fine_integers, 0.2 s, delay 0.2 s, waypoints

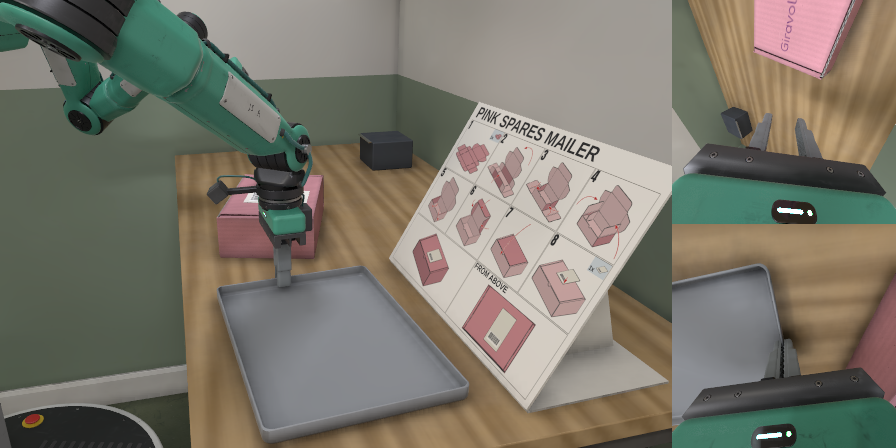R 577 -103 20, -1 0 -100, -36 93 0, 3. L 456 308 182, 48 27 -83, -86 -1 -50, 35. Base. Camera 697 -945 436, -4 93 -36, 100 4 0
57736,-10261,2049,5662,-30838,26,264,45625,30753,18212,-18920,17447,-2425,3503,0,0,0

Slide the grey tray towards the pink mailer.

56976,-6989,2217,4848,-30965,31,0,45583,30765,18194,-18961,17380,-2548,3503,6,-1,-6
